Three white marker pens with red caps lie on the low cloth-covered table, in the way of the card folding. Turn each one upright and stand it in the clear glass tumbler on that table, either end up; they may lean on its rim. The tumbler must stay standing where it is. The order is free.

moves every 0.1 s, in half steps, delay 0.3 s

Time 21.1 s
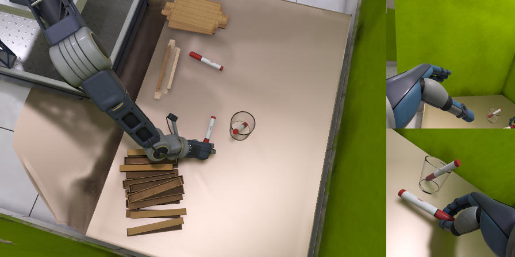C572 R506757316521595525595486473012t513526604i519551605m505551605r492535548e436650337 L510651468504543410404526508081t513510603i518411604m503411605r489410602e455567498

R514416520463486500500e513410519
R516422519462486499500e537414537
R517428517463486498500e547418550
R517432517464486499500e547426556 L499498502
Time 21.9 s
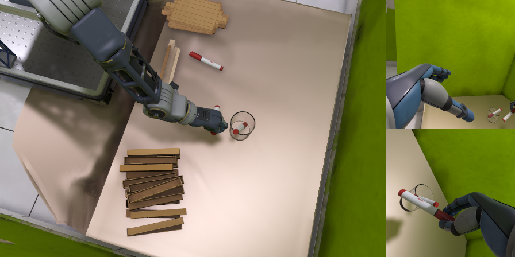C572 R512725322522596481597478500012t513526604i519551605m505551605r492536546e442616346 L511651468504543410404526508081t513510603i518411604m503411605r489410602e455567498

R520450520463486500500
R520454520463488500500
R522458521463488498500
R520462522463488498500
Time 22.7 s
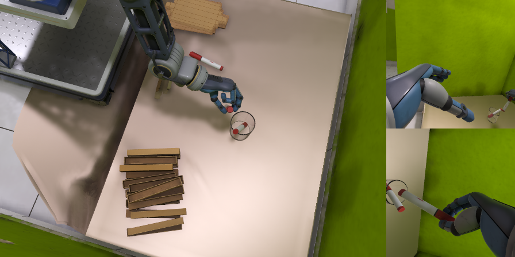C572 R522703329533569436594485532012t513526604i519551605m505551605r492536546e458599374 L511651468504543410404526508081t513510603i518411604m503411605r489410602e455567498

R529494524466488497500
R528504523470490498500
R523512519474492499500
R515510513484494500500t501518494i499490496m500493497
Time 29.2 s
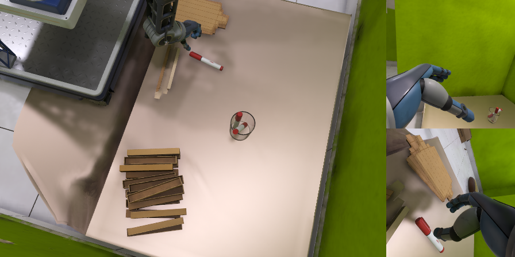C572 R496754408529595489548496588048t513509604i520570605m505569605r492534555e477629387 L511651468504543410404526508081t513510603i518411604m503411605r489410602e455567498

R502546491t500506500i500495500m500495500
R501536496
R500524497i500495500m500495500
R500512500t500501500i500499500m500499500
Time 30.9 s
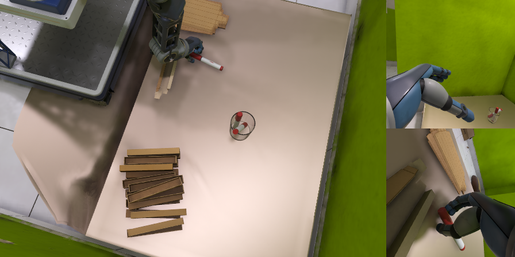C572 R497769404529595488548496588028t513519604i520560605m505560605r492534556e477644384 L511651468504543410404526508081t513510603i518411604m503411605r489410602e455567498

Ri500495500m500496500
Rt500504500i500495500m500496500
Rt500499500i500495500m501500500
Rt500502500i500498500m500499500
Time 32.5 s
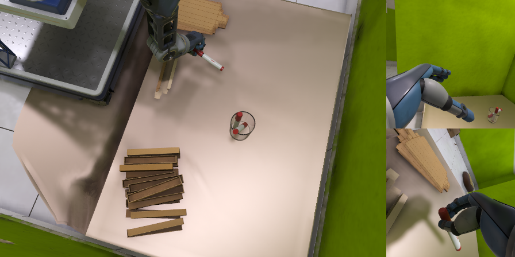C572 R500750399526597500560484578013t513526604i520551605m504553605r492534550e471628374 L511651468504543410404526508081t513510603i518411604m503411605r489410602e455567498

R520434457527526505500
R522438456530524505500
R522440456530524505500
R523444454530526505500r500501499
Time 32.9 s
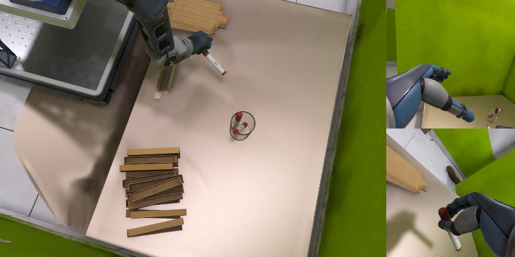C572 R504735391524596516574472560013t513526604i520551605m504553605r492535548e463618366 L511651468504543410404526508081t513510603i518411604m503411605r489410602e455567498

R523446454530526505500
R521448453529526503500
R521450453529526503500
R523454451529526503500
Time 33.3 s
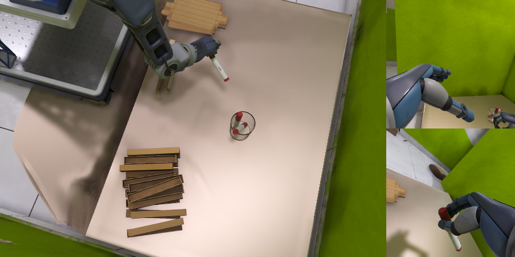C572 R509724383524592531584464541013t513526604i520551605m504553605r492535547e457614361 L511651468504543410404526508081t513510603i518411604m503411605r489410602e455567498

R524454450529526503500
R523456451529524506500
R523460451529524506500
R524462450529526503500
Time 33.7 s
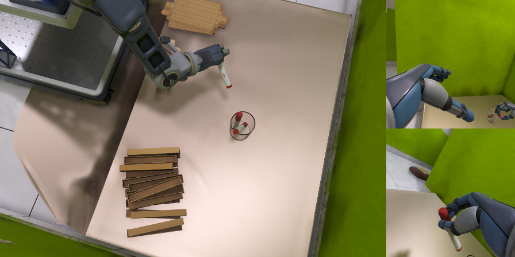C572 R514714373529585545591461516013t513526604i520551605m504553605r492536547e452610357 L511651468504543410404526508081t513510603i518411604m503411605r489410602e455567498

R524464450529526503500
R524466450530526505500
R524470450530526505500
R524474450527526505500
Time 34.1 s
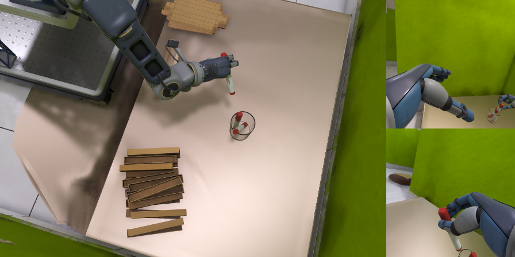C572 R520704361536573558593465487013t513526604i520551605m504553605r492536547e447609353 L511651468504543410404526508081t513510603i518411604m503411605r489410602e455567498

R524476450527526505500
R524480447529526503500
R524484447529526503500
R525490448529526506500
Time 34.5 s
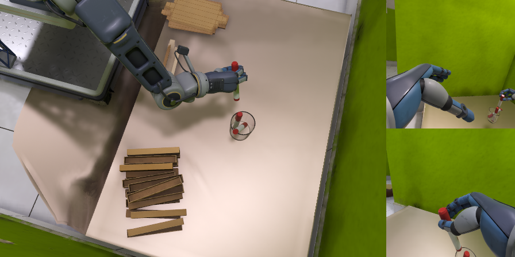C572 R526698350545562565589474462013t513526604i520551605m504553605r492536547e445610351 L511651468504543410404526508081t513510603i518411604m503411605r489410602e455567498

R527496447529524506500
R527504447527524505500
R525512445526524503500
R521522453524522502500
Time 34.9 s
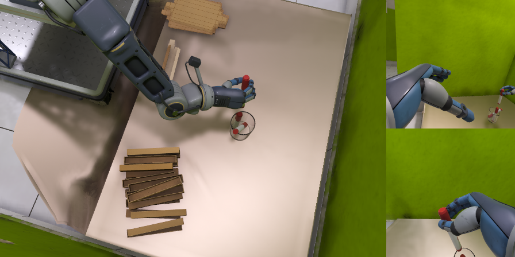C572 R532696339555549567581488442013t513526604i520551605m504553605r492536547e444614348 L511651468504543410404526508081t513510603i518411604m503411605r489410602e455567498

R519530459519520503500
R513522475512512502500
R505508491
hold
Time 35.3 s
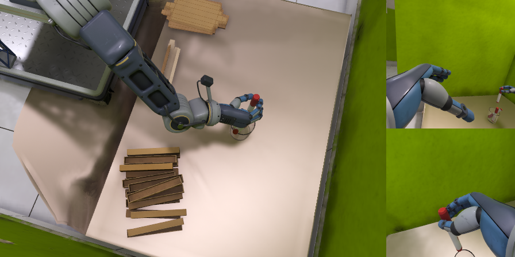C572 R537700329564539566572501430013t513526604i520551605m504553605r492536547e445621347 L511651468504543410404526508081t513510603i518411604m503411605r489410602e455567498

Rt500519493
hold
R501510498500498500500
R503526497503492500500
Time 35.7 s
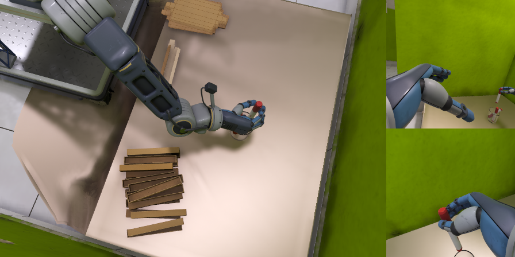C572 R538702327566538565569503428013t513526604i520551605m504553605r492536547e446625346 L511651468504543410404526508081t513510603i518411604m503411605r489410602e455567498

R504544495504490498500
R502556494504488498500
R501570496
R501580498
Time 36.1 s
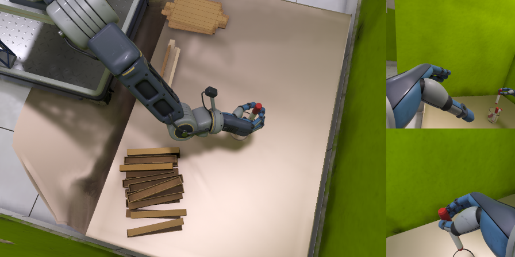C572 R539706327563537568572504431013t512526604i520550605m504553605r492536547e447628346 L511651468504543410404526508081t513510603i518411604m503411605r489410602e455567498

R500582500
R500580500
R500570500
R500558500
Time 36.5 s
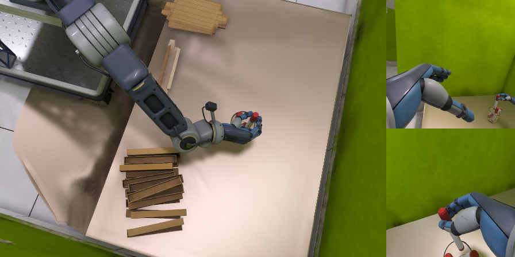C572 R539724326561536571575505434013t512526604i520550605m504553605r492536547e449650346 L511651468504543410404526508081t513510603i518411604m503411605r489410602e455567498

R498544499
R500532500t502519493
R500518500
hold
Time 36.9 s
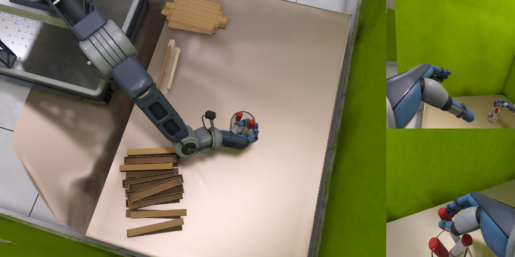C572 R539737326561535571575505434013t512526604i520550605m504553605r492536547e449663348 L511651468504543410404526508081t513510603i518411604m503411605r489410602e455567498

hold
hold
Rt502518494i499492497m500491497
Rt501508498i500496499m500496499
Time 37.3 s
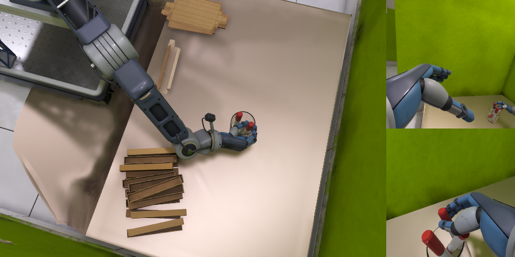C572 R539740326561535571575505434013t512526604i520550605m504553605r492536547e449669350 L511651468504543410404526508081t513510603i518411604m503411605r489410602e455567498

Rt500499500i500501500m500501500
Rt500497500i500503500m500502500
Rt500496500i500505500m500505500
Rt500495500i500507500m500506500r500499503
Rm500504500r500498505
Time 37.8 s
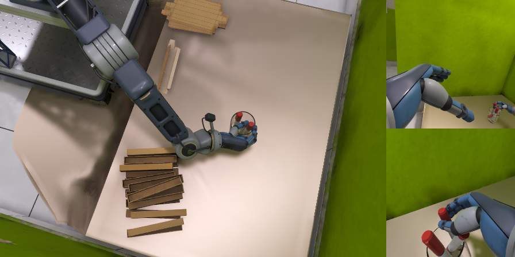C572 R539740326561535571575505434015t513525605i520551605m504554605r492536547e449669350 L511651468504543410404526508081t513510603i518411604m503411605r489410602e455567498

Rt500498500m501501500r500498506
Rr500499505
R492486494r500500504
R481468482
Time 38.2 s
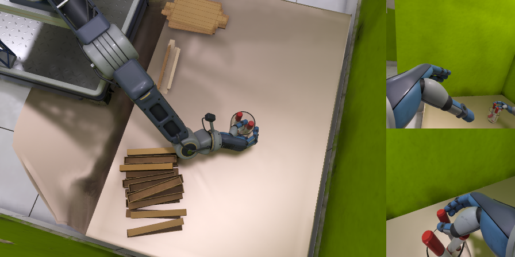C572 R539740326561535571575505434026t512520605i520558605m504559605r492535549e449669350 L511651468504543410404526508081t513510603i518411604m503411605r489410602e455567498

R472450468
R465440460500498500500t500498500i500502500m500502500
R461434454t500486500i500514500m500514500
R459432452t500475500i500526500m500526500
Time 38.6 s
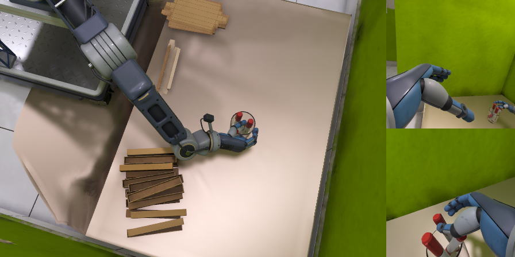C572 R537736323561535571575505433027t512519605i520559605m505559605r492534555e447662347 L511651468504543410404526508081t513510603i518411604m503411605r489410602e455567498

R459430455t500473499i500525500m500528500
R461432457
R464440462i500508498
R470452467i500503499
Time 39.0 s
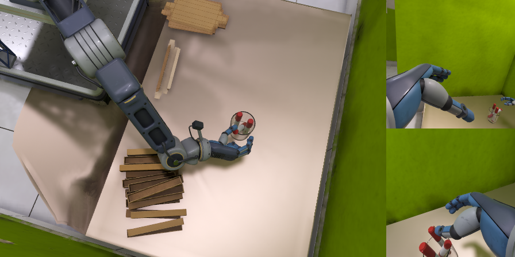C572 R529722313560536571575505434061t512503605i520577606m506576606r492534555e443650341 L511651468504543410404526508081t513510603i518411604m503411605r489410602e455567498

R483470480
R492486494
hold
hold
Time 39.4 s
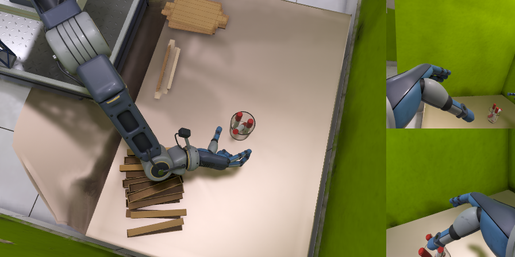C572 R522711305560536571575505434080t512490603i520589604m506590606r492534555e439642339 L511651468504543410404526508081t513510603i518411604m503411605r489410602e455567498

hold
R500498500
hold
hold
